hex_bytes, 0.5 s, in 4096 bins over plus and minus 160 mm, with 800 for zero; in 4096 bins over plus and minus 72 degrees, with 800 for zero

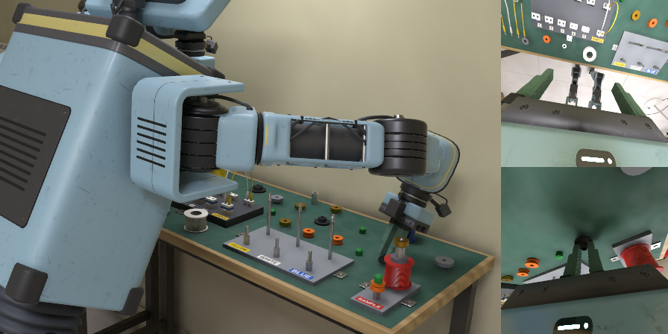R 315 578 1240, -38 91 -19, 46 1 -89, 14. L -126 314 1417, 0 100 0, 73 0 -68, 110. Base. Camera 605, 1 30 95, 100 -3 0

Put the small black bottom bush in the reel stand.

46A6F5571800800800FEF800800800800800800000800800800
